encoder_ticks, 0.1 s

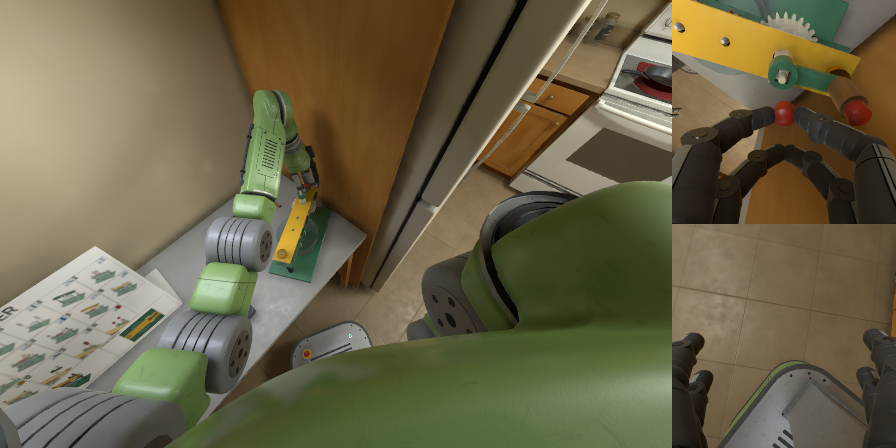R joints 0 -13 -12 19 133 26 83, -172 -260 566, -40 -25 -88, -64 76 8, 126, tips 18 -74 147, 18 74 147, -18 74 147, -18 -74 147. L joints -26 34 46 30 141 140 -41, 560 -108 1107, -11 -22 -97, 95 -31 -4, 13, tips 19 14 146, 18 -15 146, -18 -4 147, -18 6 146. Torso joints 831. Base. Head -20 60. Camera 94 -24 1661, 47 -17 -87, -34 -94 0
2048,1895,1907,2265,3566,2348,2989,126,18,-74,147,18,74,147,-18,74,147,-18,-74,147,1750,2432,2570,2390,3655,3644,1585,13,19,14,146,18,-15,146,-18,-4,147,-18,6,146,831,0,0,2048,1821,2731

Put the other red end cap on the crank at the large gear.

2048,1895,1907,2265,3566,2348,2989,126,18,-74,147,18,74,147,-18,74,147,-18,-74,147,1752,2428,2574,2390,3653,3647,1582,0,19,4,142,18,1,139,-18,14,138,-18,-11,138,831,0,0,2048,1821,2731
